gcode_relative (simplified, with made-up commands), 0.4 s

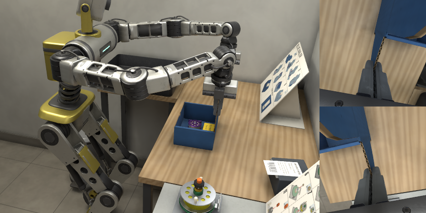R 584 -155 200, -1 11 -99, 100 1 -1, 2. L 583 150 199, -1 -10 -100, -100 -1 1, 2. Base. Camera 625 -1218 775, -20 86 -47, 97 24 3

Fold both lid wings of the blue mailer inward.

T1 G91 G1 X-12.9 Y2.1 Z-1.0 A-0.1 B0.2 C-14.5 S0.0
T2 G91 G1 X-13.2 Y-2.1 Z-0.8 A0.2 B-0.1 C14.3 S0.0
